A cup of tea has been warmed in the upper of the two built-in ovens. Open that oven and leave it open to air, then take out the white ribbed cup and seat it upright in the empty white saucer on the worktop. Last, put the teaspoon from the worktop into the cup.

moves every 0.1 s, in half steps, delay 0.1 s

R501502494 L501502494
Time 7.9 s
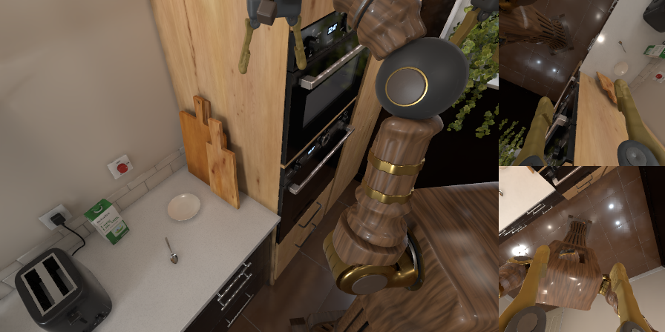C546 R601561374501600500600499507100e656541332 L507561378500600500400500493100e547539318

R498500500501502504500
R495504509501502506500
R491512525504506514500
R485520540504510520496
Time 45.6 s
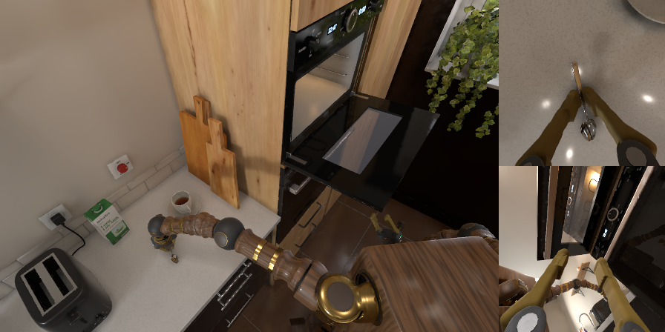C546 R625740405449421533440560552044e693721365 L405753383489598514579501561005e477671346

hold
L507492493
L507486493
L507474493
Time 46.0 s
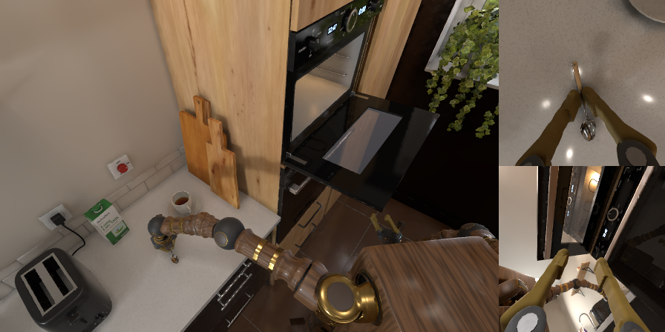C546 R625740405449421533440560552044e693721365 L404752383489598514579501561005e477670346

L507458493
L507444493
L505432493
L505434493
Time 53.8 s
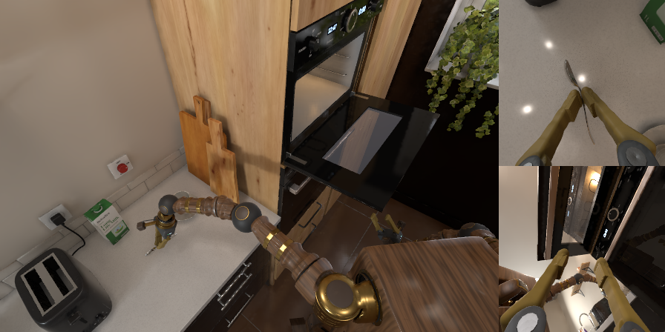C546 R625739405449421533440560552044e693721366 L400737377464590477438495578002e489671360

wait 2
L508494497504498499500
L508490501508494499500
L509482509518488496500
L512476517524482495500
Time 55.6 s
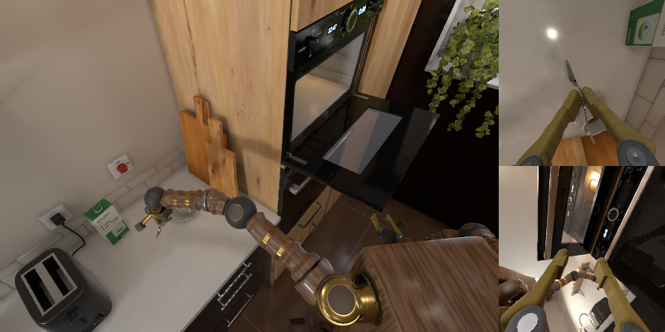C546 R625739405449421533440560552044e693721366 L403721394478595521409473531002e486656354

L513470541537472491500
L514474547537472491500e502500502
L515480553537472491500
L515484555537470489500
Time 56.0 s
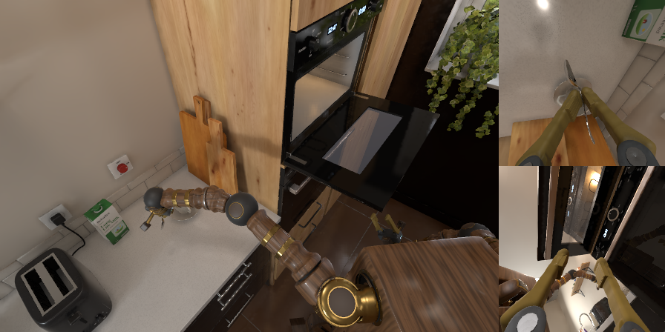C546 R625739405449421533440560552044e693721366 L404716402478590537404473510002e487651354

L515484557537470489500
L515486559537470489500
L516486561539472491500
L515486559539472491500
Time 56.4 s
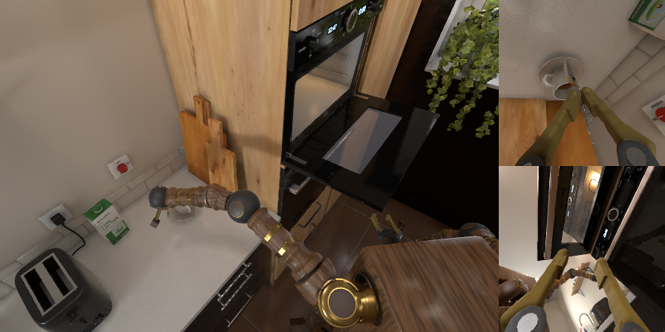C546 R625739405449421533440560552044e693721366 L406714412476582551403479488002e488649354

L515486559539472491500
L513488555537472491500
L513488553535472492500
L512490547531474492500
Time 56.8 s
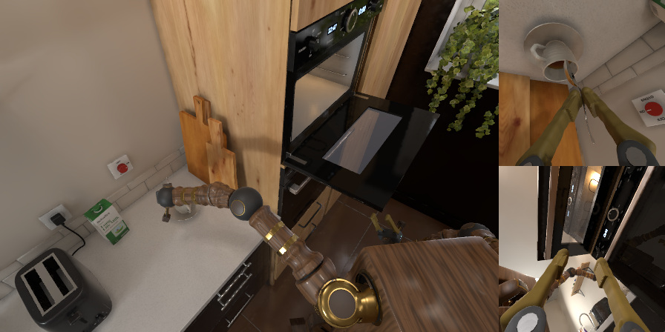C546 R625739405449421533440560552044e693721366 L408712423470571564406488469002e490647355

L511490537525480493500
L509492523518486496500
L507494509512492497500
hold
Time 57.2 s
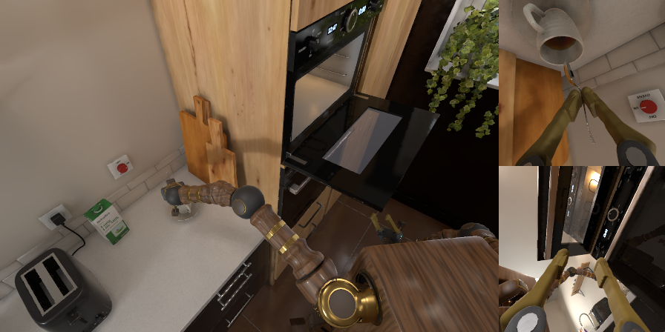C546 R625739405449421533440560552044e693721366 L409711431464562570410498456002e491648356

hold
hold
L505506495
L510518501
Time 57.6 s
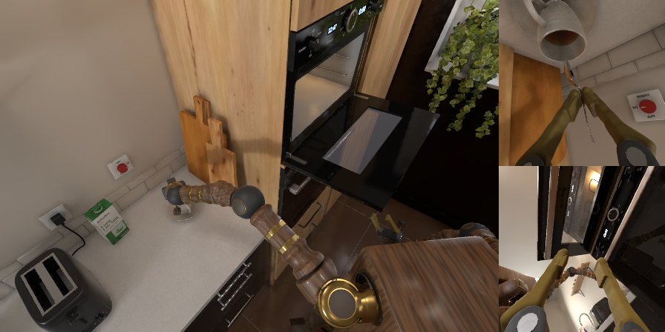C546 R625739405449421533440560552044e693721366 L409711432464560571411500455002e491647356

L513538504
L515554506
L510566503
L508572497
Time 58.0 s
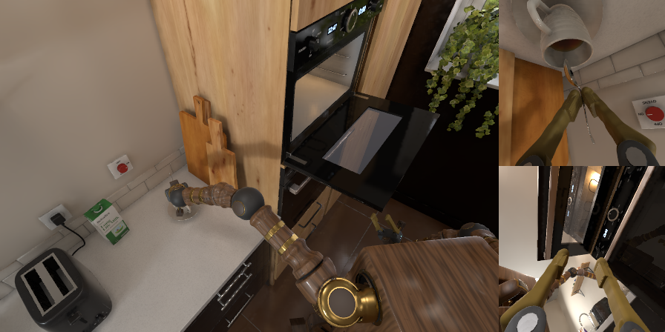C546 R625739405449421533440560552044e693721366 L410717434464561571411500455002e491651357

L507570491
L507564489
L507550489
L507538489
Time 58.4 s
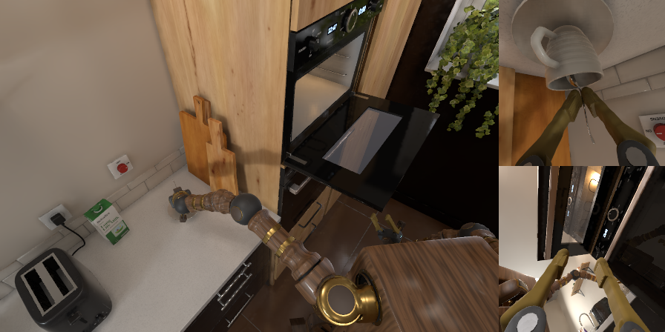C546 R625739405449421533440560552044e693721366 L411729434464560571411500455002e490659358

L505522489
L505514489
L507506489
L507502489
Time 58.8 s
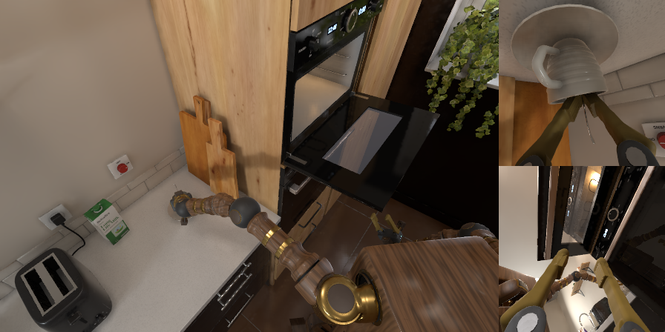C546 R625739405449421533440560552044e693721366 L411734434464560571411500455002e489663358

hold
hold
L505496489500500500513
hold
